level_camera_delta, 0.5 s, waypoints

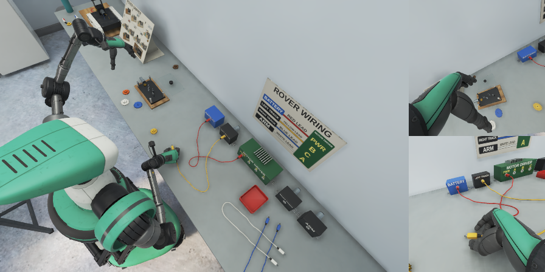R -152 1094 558, -5 71 71, 100 0 8, 14, tips 15 26 125, 15 68 126, 6 43 74, -10 40 66, -22 39 59. L -363 678 806, 0 100 0, -66 0 -75, 96, tips 15 12 123, 21 -106 124, 4 -106 125, -13 -107 122, -28 -104 102. Base. Camera 1911, 3 86 51, 100 -3 0

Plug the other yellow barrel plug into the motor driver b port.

R500506499500500500499t500500500i500499500m500500500r500500500l501500499 L500500500
